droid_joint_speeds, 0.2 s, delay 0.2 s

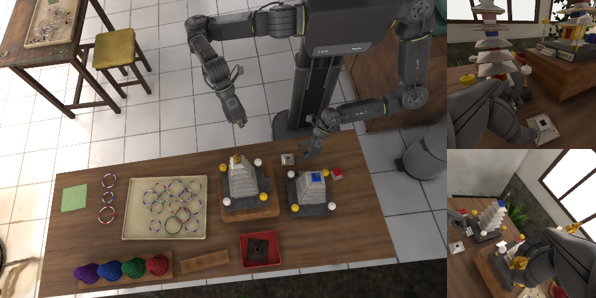R joints 126 107 -110 129 93 -71 -3, 372 -374 1172, 0 0 -100, 89 45 0, 18, tips 13 23 104, 19 53 105, 5 54 105, -9 36 47, -18 35 43. L joints 33 15 -88 97 -11 -51 116, 382 -145 870, 0 -64 -77, -100 0 0, 29, tips 13 -11 105, 12 -68 105, 6 -36 62, -8 -34 56, -18 -32 50. Torso joints 844. Base. Camera 892 -304 2073, -41 -13 -90, -1 99 -14

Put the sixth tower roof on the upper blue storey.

[0.00, 0.00, 0.00, 0.00, 0.00, 0.00, -0.01, 0.96, 0.000, 0.000, 0.000, 0.000, 0.000, 0.000, 0.005, 0.004, -0.002, 0.000, 0.000, 0.000, 0.000, 0.000, 0.000, 0.00, 0.00, 0.00, 0.00, 0.00, 0.00, 0.00, 0.65, 0.000, 0.000, 0.000, 0.000, 0.000, 0.000, 0.000, 0.000, 0.000, 0.000, 0.000, 0.000, 0.000, 0.000, 0.000, 0.000, 0.000, 0.000, 0.00]
